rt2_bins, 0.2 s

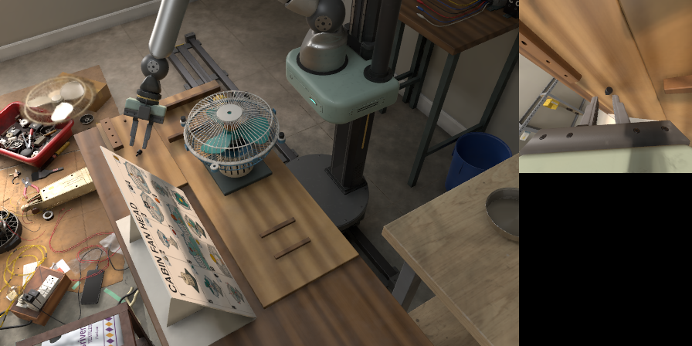R 671 16 869, 53 40 -75, -82 46 -33, 25. Base. Camera 744 1024 1797, -27 -60 -76, -89 45 -4

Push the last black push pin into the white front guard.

0 127 128 129 164 141 93 196 128 128 128
